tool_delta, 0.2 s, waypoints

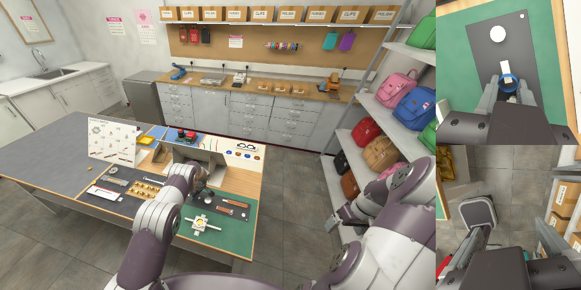R 458 621 262, 0 100 0, 100 0 -7, 94. L -141 850 550, -28 96 9, 63 11 76, 34. Base. Camera 874, 0 64 77, 100 0 0

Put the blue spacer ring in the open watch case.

R500500500500500500500 L501494479500500500466 B500500500
